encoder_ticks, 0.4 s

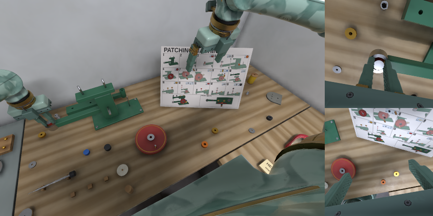R joints 108 72 -90 119 126 -110 83, 430 -340 322, 20 0 -98, 0 -100 0, 110. L joints 81 23 -90 44 112 -92 49, 614 258 105, 0 0 -100, 0 -100 0, 18. Torso joints 373. Base. Head -26 52. Camera 121 -33 603, 55 -27 -79, -44 -90 0
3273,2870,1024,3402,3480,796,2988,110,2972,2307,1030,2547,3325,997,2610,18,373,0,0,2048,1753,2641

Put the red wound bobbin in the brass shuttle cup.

3273,2870,1024,3402,3480,796,2988,110,2972,2314,1029,2562,3323,999,2617,0,373,0,0,2048,1753,2641
